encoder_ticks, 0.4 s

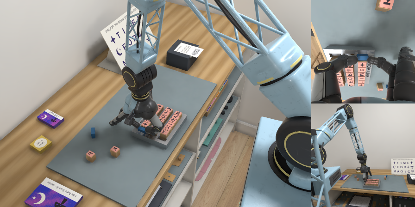R joints 17 47 -7 121 5 9 -18, 559 -232 47, 3 -9 -100, 99 -14 4, 24, tips 0 -26 158, 30 110 169, 0 21 160, -30 106 170. Torso joints 663. Base. Camera 199 599 996, 26 -69 -67, -94 -35 0
2240,2582,1970,3427,2103,2145,1844,24,0,-26,158,30,110,169,0,21,160,-30,106,170,663,0,0,2048

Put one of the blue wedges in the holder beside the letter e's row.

2241,2577,1970,3429,2102,2147,1844,26,0,-27,158,30,112,168,0,22,161,-30,106,170,663,0,0,2048
